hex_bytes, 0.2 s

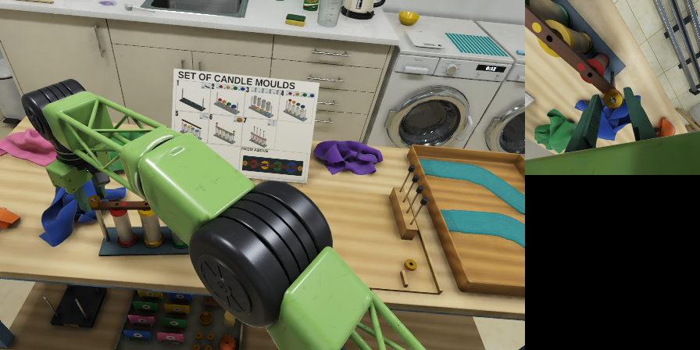R -327 612 535, 0 100 0, -43 0 -90, 37. Base. Camera 760, 5 68 73, 100 -8 0

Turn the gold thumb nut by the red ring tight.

7F67FD8028007FF5EDA5D800800800
